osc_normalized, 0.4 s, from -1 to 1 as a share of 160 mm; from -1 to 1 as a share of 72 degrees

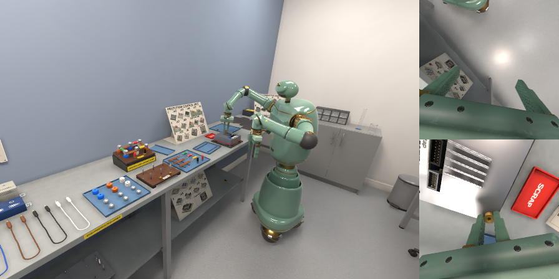R 519 -219 80, 1 0 -100, 99 -12 1, 18. L 433 331 123, 1 0 -100, -1 100 0, 110. Base. Camera 817 1421 627, -9 -93 -37, -100 7 7

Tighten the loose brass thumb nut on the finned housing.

[0.002, 0.001, 0.000, -0.005, -0.003, -0.001, 0.39, 0.000, 0.000, 0.000, 0.000, 0.000, 0.000, -1.00, 0.000, 0.000, 0.000]
